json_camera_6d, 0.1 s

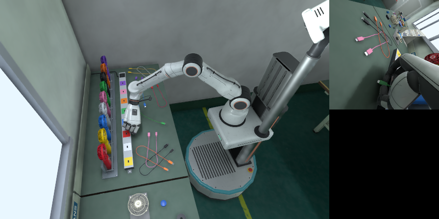R -227 141 1353, -34 68 65, 19 73 -66, 0, tips 24 51 153, 26 81 157, 9 62 96, -14 57 85, -30 57 77. Base. Camera 1137, -1 -64 -77
{"arm": {"position": [-0.227, 0.141, 1.353], "rotation": [0.920, 0.104, 0.378, 0.189, 0.727, -0.660], "gripper": 0.000, "thumb": [0.024, 0.051, 0.153], "index": [0.026, 0.081, 0.157], "middle": [0.009, 0.062, 0.096], "ring": [-0.014, 0.057, 0.085], "little": [-0.030, 0.057, 0.077]}, "base": [0.000, 0.000, 0.000]}

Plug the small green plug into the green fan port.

{"arm": {"position": [-0.227, 0.141, 1.353], "rotation": [0.920, 0.103, 0.378, 0.190, 0.727, -0.659], "gripper": 0.000, "thumb": [0.024, 0.055, 0.152], "index": [0.027, 0.075, 0.154], "middle": [0.009, 0.062, 0.092], "ring": [-0.014, 0.058, 0.081], "little": [-0.030, 0.058, 0.075]}, "base": [0.000, 0.000, 0.000]}
